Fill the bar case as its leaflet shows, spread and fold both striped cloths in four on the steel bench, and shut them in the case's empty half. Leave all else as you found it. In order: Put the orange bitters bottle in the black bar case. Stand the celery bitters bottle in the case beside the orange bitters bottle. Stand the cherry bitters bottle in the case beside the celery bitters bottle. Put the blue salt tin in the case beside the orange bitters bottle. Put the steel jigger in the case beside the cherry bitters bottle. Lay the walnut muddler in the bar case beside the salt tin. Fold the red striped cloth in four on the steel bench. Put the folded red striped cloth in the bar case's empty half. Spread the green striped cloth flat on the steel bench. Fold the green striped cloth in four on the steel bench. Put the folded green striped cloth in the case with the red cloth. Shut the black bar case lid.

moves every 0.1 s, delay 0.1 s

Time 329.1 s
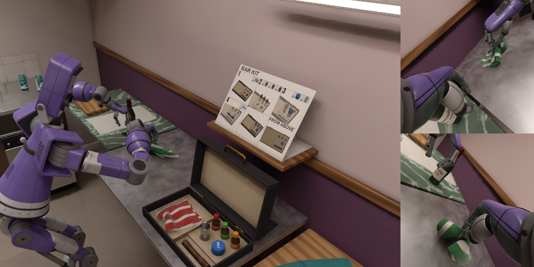C529 R432736660527594521511476596000t516543622i521556626m504554625r487549622e431715556 L384729698500600500402500480024t515473624i521434625m504434625r487433622e286677699

hold
hold
hold
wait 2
R494508496501500498500
R489518491502500497500
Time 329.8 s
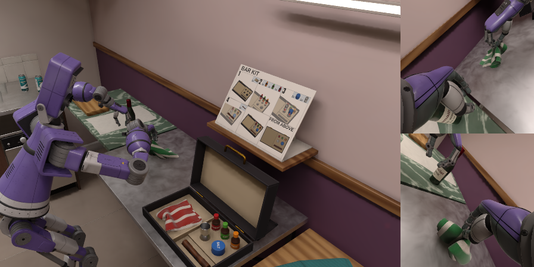C529 R432737660527594521511476596000t516543622i521556626m504554625r487549622e431716555 L384729698500600500402500480024t515473624i521434625m504434625r487433622e286677699

R482529486503501495500e493519482
R479535483504501494500
R476537483505500494500
R478534484504500495500
R477530484503500495500
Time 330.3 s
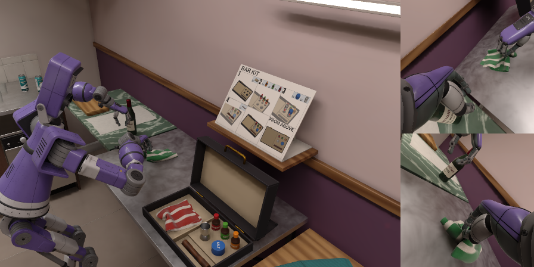C529 R422752653536589527509468594000t516543622i521556626m504554625r487549622e425729545 L384729698500600500402500480024t515473624i521434625m504434625r487433622e286677699

R479524484502500496500
R482516486
R487509490501500499500
R493504495
hold
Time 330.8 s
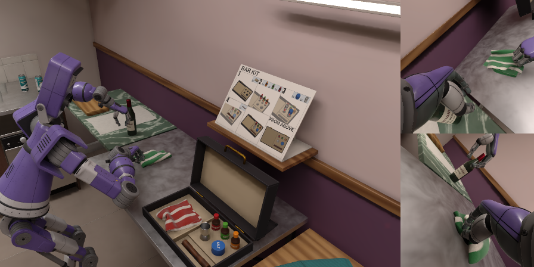C529 R413762646540587529508465593000t516543622i521556626m504554625r487549622e419736539 L384729698500600500402500480024t515473624i521434625m504434625r487433622e286677699

hold
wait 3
Rt501509496i499492496m500499498r500504500
Rt500496500i499502499m500507500r500511501
Rt499485502i500510500m500512501r500515501
Rt499483502i500511500m500513501r501510499
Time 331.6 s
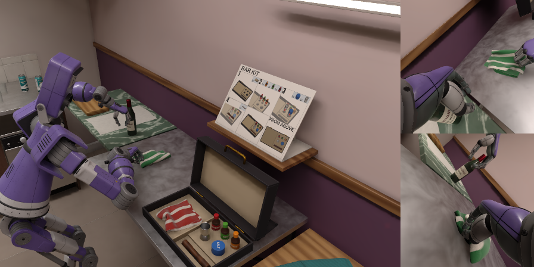C529 R413762646540587529508465593001t516541622i521557625m504557624r487556622e419736539 L384729698500600500402500480024t515473624i521434625m504434625r487433622e286677699

Rt499486502i500510501m500508501r501508499
Rt500494500i500504500m500503500r500506499
hold
R500500500
R498496498t501499501
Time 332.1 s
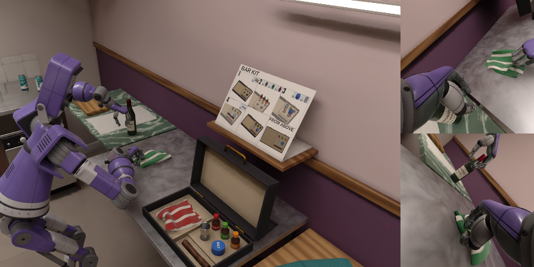C529 R413762646540587529507465593026t515527624i521567625m504567625r487568621e419736539 L384729698500600500402500480024t515473624i521434625m504434625r487433622e286677699

R496490497e504496500
R493483495e506494501
R491479493t500501500e506494502
R491481493
R493485495
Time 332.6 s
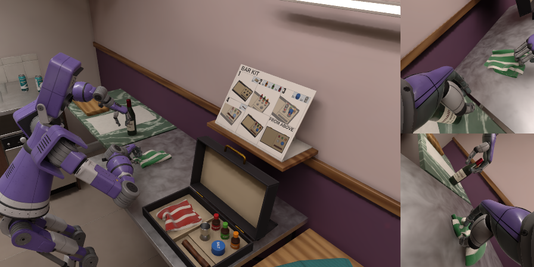C529 R410754644540587530507465593026t515526625i521567625m504568625r487568621e422733540 L384729698500600500402500480024t515473624i521434625m504434625r487433622e286678699

R496491498
hold
hold
hold
R502500501500503502500t500495500i500505500m500505500r500505500
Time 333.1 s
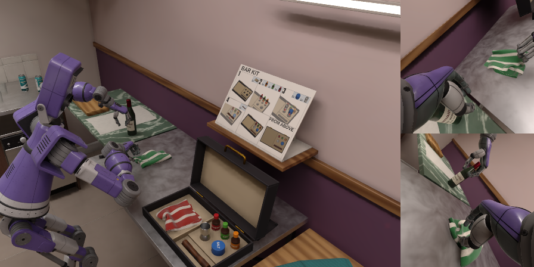C529 R409751643540587529508465593026t515526625i521567625m504568625r487568621e422733540 L384729698500600500402500480024t515473624i521434625m504434625r487433622e286678699

R503499503499506504500t500489500i500511500m500510500r500510500
R505499504499510506500t500487500i500513500m500513500r500513500
R507499506499513508500
R508500506498515509500
R508500506498515510500
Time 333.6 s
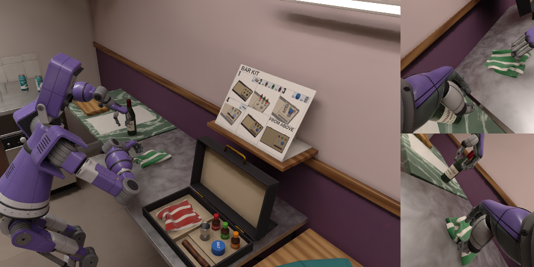C529 R411751645534592520529469591053t515513625i521581625m504581625r487582621e420736547 L384729698500600500402500480024t515473624i521434625m504434625r487433622e286678699

R508499506498515510500
R508499506499515509500e497501520
R507499506499515509500
R508500506498515509500
R508500506498514509500
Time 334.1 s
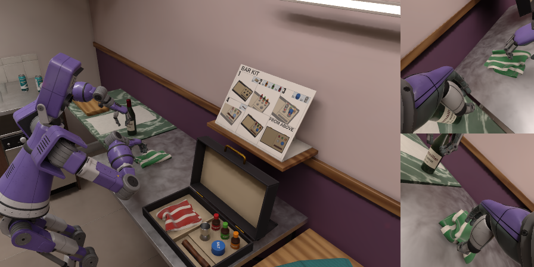C529 R415751647521597510557479579053t515513625i521581625m504581625r487582621e418737558 L384729698500600500402500480024t515473624i521434625m504434625r487433622e286678699

R508500506498514510500
R508499506498515510500
R508499505499515509500
R507500504499512507500
R505500503499508505500
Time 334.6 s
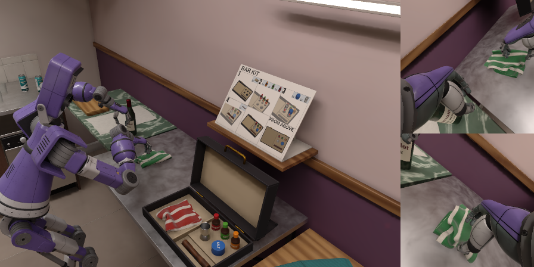C529 R418751650506600504577493563053t515513625i521581625m504581625r487582621e415737567 L384729699500600500402500480024t515473624i521434625m504434625r487433622e286678699

hold
R501500501500502500500
hold
R500500500500500500500
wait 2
R502509501
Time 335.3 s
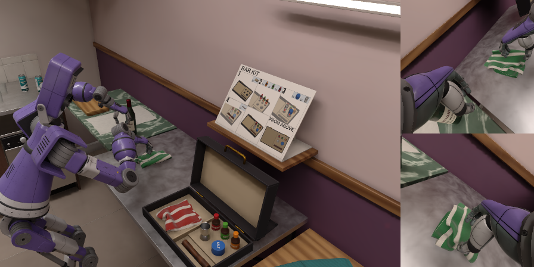C529 R419751650504600503580495560053t515513625i521581625m504581625r487582621e414737568 L384729698500600500402500480024t515473624i521434625m504434625r487433622e286678699

R503518502
R502526502
R500528501e496507490
R500522500
R500512499
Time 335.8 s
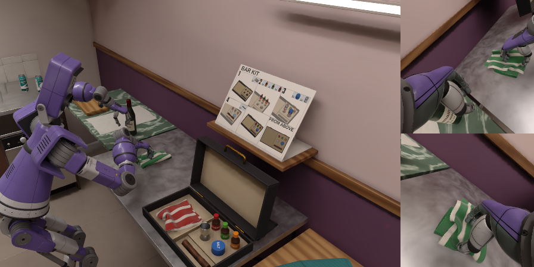C529 R420762651505600503580495560053t515513625i521581625m504581625r487582621e412740565 L384729698500600500402500480024t515473624i521434625m504434625r487433622e286677699

R500505500
hold
hold
Rt500499500
Rt500504500i500497500m500497500r500497500
R500503500500500500500t500506500i500495500m500495500r500495500
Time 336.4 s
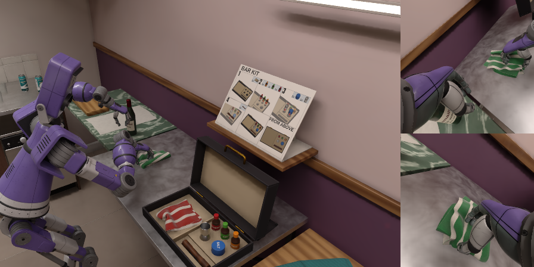C529 R420763651504600503580495560053t515513624i521581625m504581625r487581621e412740564 L384729698500600500402500480024t515473624i521434625m504434625r487433622e286677699

R501503500499500501500t500505500i500495500m500495500r500495500
R501503500t500505500i500495500m500495500r500495500
Rt500504500i500495500m500495500r500495500
Rt500504500i500495500m500495500r500495500
Rt500504500i500496500m500495500r500495500
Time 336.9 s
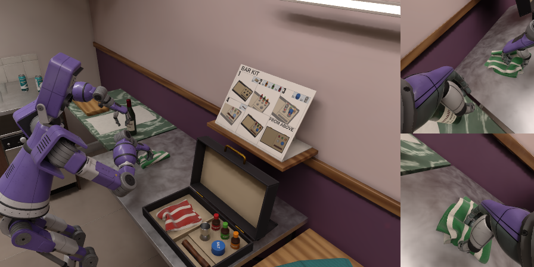C529 R420763651503600502580496560041t515517624i521573625m504573625r487573622e412740565 L384729698500600500402500480024t515473624i521434625m504434625r487433622e286677699

Rt500504500i500496500m500495500r500495500
Rt500505500i500495500m500495500r500495500
Rm500495500r500495500
Rt500505500i500495500m500495500r500495500
Rt501506500i500495500m500495500r500495500
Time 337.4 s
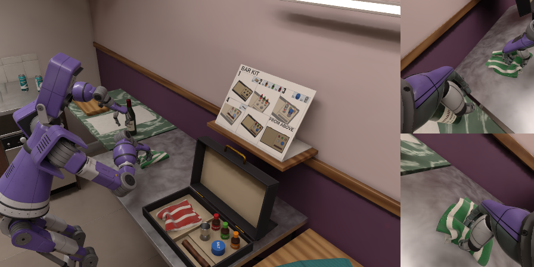C529 R420763651503600502580496560032t514520625i521567625m504567625r487566622e412740565 L384729698500600500402500480024t515473624i521434625m504434625r487433622e286677699

Rt501506500i500495500m500495500r500495500
Rt501506500i500495500m500495500r500495500
Rt500506500i500494500m500495500r500495500
Rt500506500i500494500m500495500r500495500
Rt500507500i500493500m500495500r500495500
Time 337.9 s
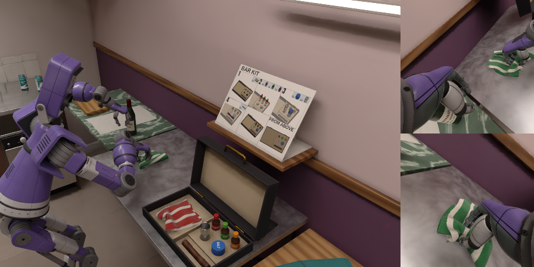C529 R420763651503600502580496560020t515526625i521561626m504560626r487558622e412740565 L384729698500600500402500480024t515473624i521434625m504434625r487433622e286677699

Rt500507500i500493500m500494500r500494500
Rt500503499i500492499m500494500r500494500
Ri500497499m500494500r500494500
Rm500494499r500494499
Rm500494499r500495499
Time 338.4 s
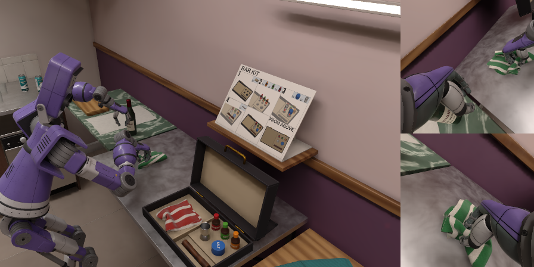C529 R420763651503600502580496560012t514527625i521555626m504553626r487550622e412740565 L384729698500600500402500480024t515473624i521434625m504434625r487433622e286677699

R500502499m500494500
R500496499t501507499i500496499m501499499
R500488500t502515496i499491497m501497497
R500478500t502523493i499487495m501495496
R499472500t502522493i499488495m500494497
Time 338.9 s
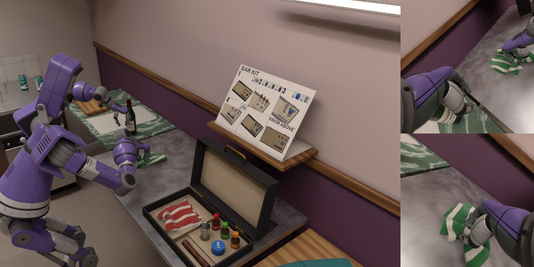C529 R420758651503600502580496560004t515532624i521552625m504551625r487547621e413739566 L384729698500600500402500480024t515473624i521434625m504434625r487433622e286677699

R499475500
R500482500m500493497
R500490500t502521493i498488496m501492497
R500496500
Ri499487495m501491496
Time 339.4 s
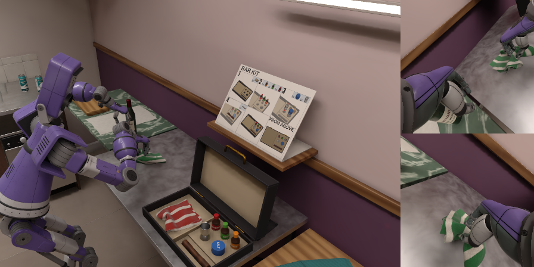C529 R420750651503600502580496560003t515533624i520552626m504551626r487548622e415736569 L384729698500600500402500480024t515473624i521434625m504434625r487433622e286677699

Rt502522492i499486494
Rm501491496
Rt502523492
R502498501
R506491505i502486495m501491496
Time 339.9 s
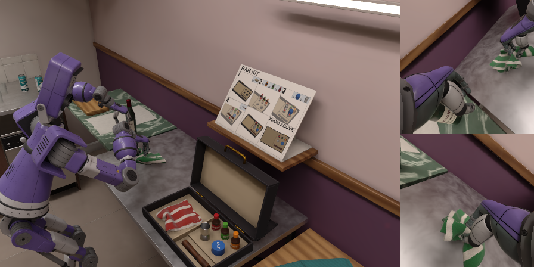C529 R420750651503600502580496560003t515533624i518552625m504550626r487547621e415736569 L384729698500600500402500480024t515473624i521434625m504434625r487433622e286677699

R512482510
R519472514i500485494m501490495e510479516
R524466517t502525491e517467516
R527462520e520459516
R527463520501500499500e518456514
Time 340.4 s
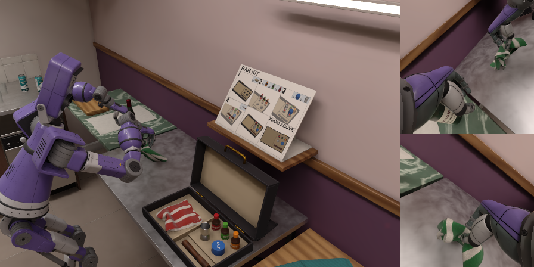C529 R430736659503600502580496560002t515532625i517550625m503549626r487547621e421723577 L384729698500600500402500480024t515473624i521434625m504434625r487433622e286677699

R527465521503500497500e512464511
R527468520505501495500e510468508
R522477516505501495500e508475504
R516484511504500495500
R508491506
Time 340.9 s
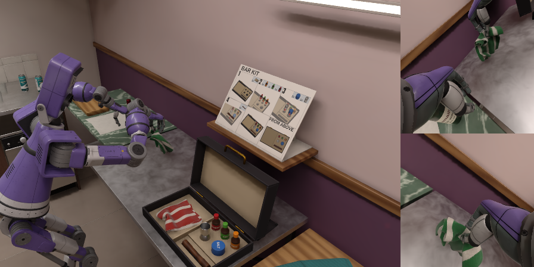C529 R442721668510599508580487559002t515533625i517551625m503549626r487547621e426707581 L384729698500600500402500480024t515473624i521434625m504434625r487433622e286677699

hold
R500500500
hold
hold
hold
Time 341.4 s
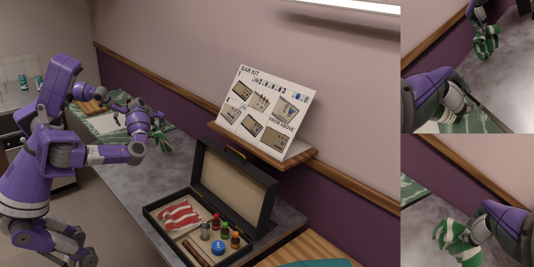C529 R443721668511599508580486559002t515533625i517551625m503549626r487547621e426707581 L384729698500600500402500480024t515473624i521434625m504434625r487433622e286677699

hold
hold
hold
hold
hold
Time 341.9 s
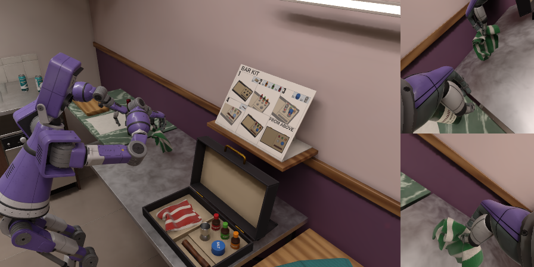C529 R443721668511599509580486559002t515533625i517551625m503549626r487547621e426707581 L384729698500600500402500480024t515473624i521434625m504434625r487433622e286677699

hold
hold
hold
hold
hold
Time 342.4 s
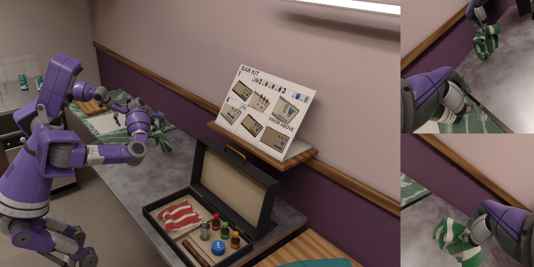C529 R443721668511599508580486559002t515533625i517551625m503549626r487547621e426707581 L384729698500600500402500480024t515473624i521434625m504434625r487433622e286677699

hold
hold
hold
hold
hold
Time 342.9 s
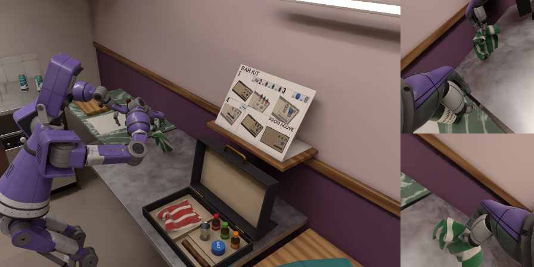C529 R443721668511599508580486559002t515533625i517551625m503549626r487547621e426707581 L384729698500600500402500480024t515473624i521434625m504434625r487433622e286677699

hold
hold
hold
hold
hold
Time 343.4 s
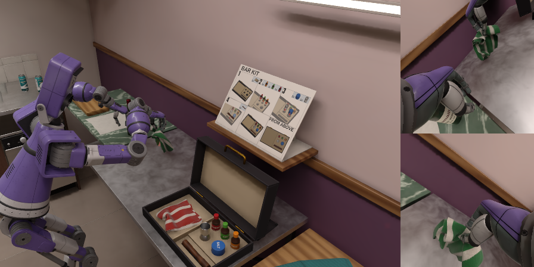C529 R443721668511599509580486559002t515533625i517551625m503549626r487547621e426707581 L384729698500600500402500480024t515473624i521434625m504434625r487433622e286677699

hold
hold
hold
hold
hold
R496510497501500498500
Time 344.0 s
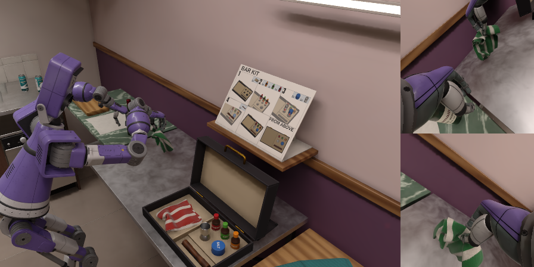C529 R443721668511599509580486559002t515533625i517551625m503549626r487547621e426707581 L384729698500600500402500480024t515473624i521434625m504434625r487433622e286677699

R490521493502500496500
R479528484503500496500
R469528476503500496500
R462529472503500495500e498527475
R461529471503501495500e496525477
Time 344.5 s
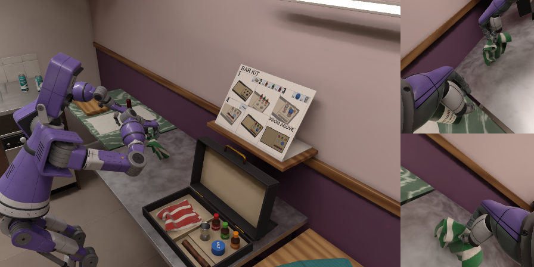C529 R431733660518597514578477558002t515533625i517551625m503549626r487547621e425720571 L384729698500600500402500480024t515473624i521434625m504434625r487433622e286677699

R461531471503501496500e493525478
R462532473503500497500e491525480
R465532475502500497500
R468534476501500498500
R476533482499500500500
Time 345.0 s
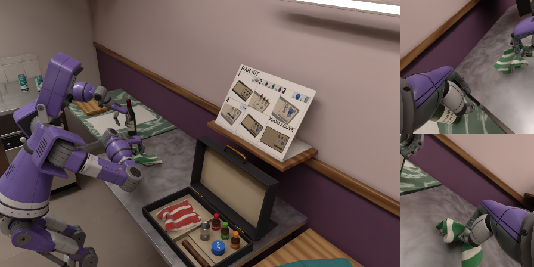C529 R413750646525595519576469557002t515533624i517551625m503549626r487547621e420732561 L384729698500600500402500480024t515473624i521434625m504434625r487433622e286677699

R483533487498500502500
R492527495498500503500e495508493
R499520499498500503500
R502510501498500502500
hold
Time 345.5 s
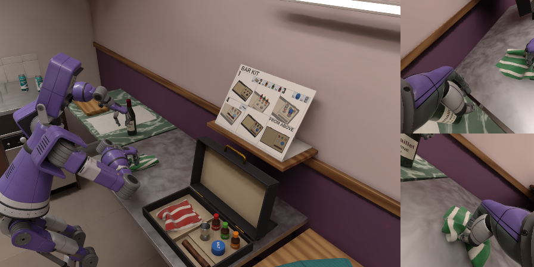C529 R408762643521596516578474557002t515533624i517551625m503549626r487547621e418737557 L384729698500600500402500480024t515473624i521434625m504434625r487433622e286677699

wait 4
R500500500
hold
hold
hold
R500500500
hold
hold
hold
R501502500499500502500
R501503501498500503500t501518494i503490496m501497497r500505501
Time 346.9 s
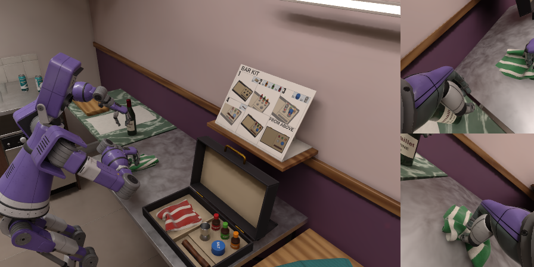C529 R408761643520597515578475558002t515533624i517551625m503549626r487547621e418737557 L384729698500600500402500480024t515473624i521434625m504434625r487433622e286677699

R501503501497500503500t500500499i503506501m501512501r499519502
R500502501497500503500t499483500i502526501m500528500r499526502
R500502500498500504500t499478500i501525500m501529499r500525500
R501501500498500504500t499477500i501520499m501521498r502513499
R501501500497500504500t500482499i501511499m501509499r501510498
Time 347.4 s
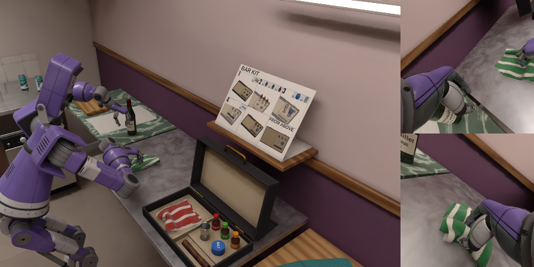C529 R409762643514599511579483559045t515517624i520576626m504579625r487576623e418736558 L384729698500600500402500480024t515473624i521434625m504434625r487433622e286677699

R501502501497500503500t500486499
R500502501497500503500
R500502500497500503500
R500501500498500503500t500498500
R501501500498500503500t500501501
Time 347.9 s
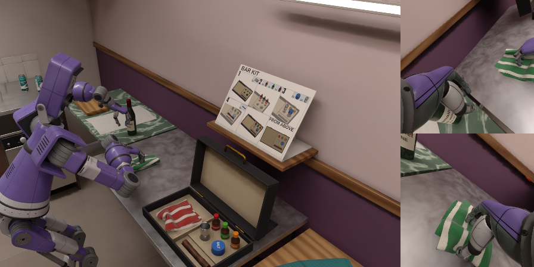C529 R409762643508600505580491559062t515504623i521581626m504582625r487582621e418736560 L384729698500600500402500480024t515473624i521434625m504434625r487433622e286677699

Rt500503501
Rt500502501i500499500m500499500r500499500
R500500501500500500500t500512500i500494499m500496499r500494500
R500499501t501520499i500489499m500494499
R500495500t501523498i500487498m500493499r500494500
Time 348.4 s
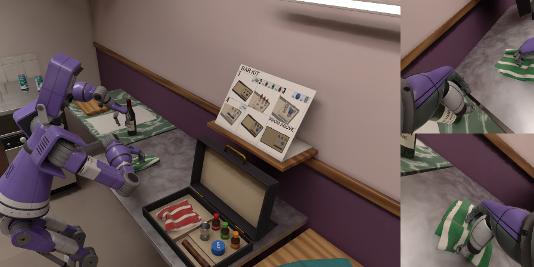C529 R409762643506600504580493559047t515515624i521576625m504578625r487577621e418736560 L384729698500600500402500480024t515473624i521434625m504434625r487433622e286677699

R501488500t501514498m500493499r500493500
R505479502t499492501i500507501m500503501r500503500
R510473505499500501500t499485502i500513502m500508501r500508500e509485509
R514477507m500508501e509485508
R515485507499500501500i500505500e507488505
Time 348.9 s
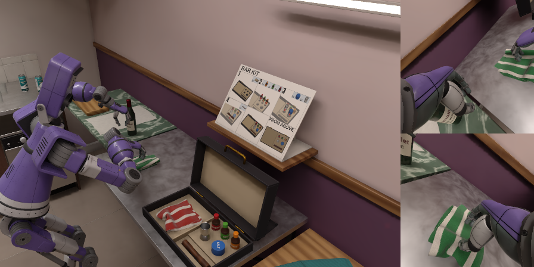C529 R412752644505600503580494559050t515515625i521580626m504580625r487580621e421731563 L384729698500600500402500480024t515473624i521434625m504434625r487433622e286677699

R510493504
hold
hold
hold
R509502503
R518504506
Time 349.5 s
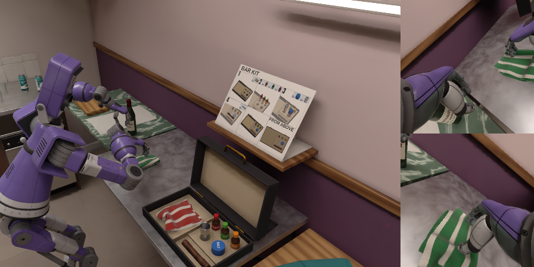C529 R415751646504600503580495560053t515513625i521581625m504581625r487582621e422729564 L384729698500600500402500480024t515473624i521434625m504434625r487433622e286677699

R528508507
R532512506
R527515498501500500500
R518517490
R510517488
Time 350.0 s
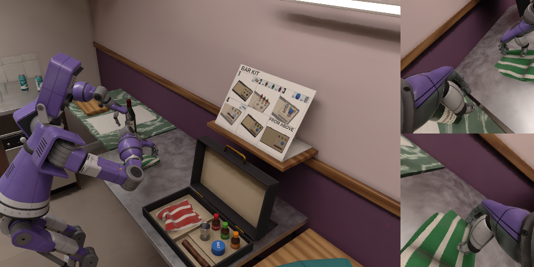C529 R429756647504600503580495560053t515513625i521581625m504581625r487582621e423729558 L384729699500600500402500480024t515473624i521434625m504434625r487433622e286677699

R506515491
R504512494
R502508497
hold
hold
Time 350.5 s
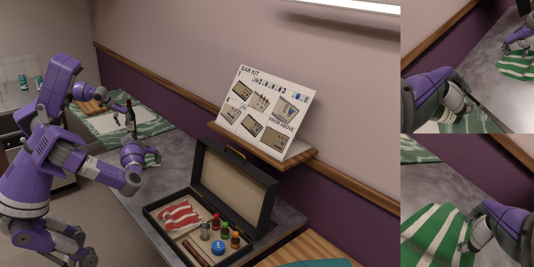C529 R431762644504600504580494560053t515513625i521581625m504581625r487582621e423731554 L384729698500600500402500480024t515473624i521434625m504434625r487433622e286677699

hold
R500493499t500499499
R497484499e506492502
R486477498
R473477497
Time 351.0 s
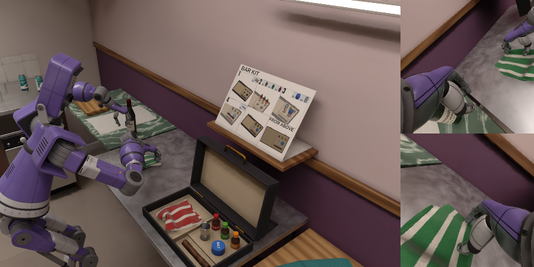C529 R429757643504600503580495559054t515512624i521581625m504581625r487582621e424729555 L384729698500600500402500480024t515473624i521434625m504434625r487433622e286677699

R460482496
R453491495t500500501
R459497496
R469498497
R484499498
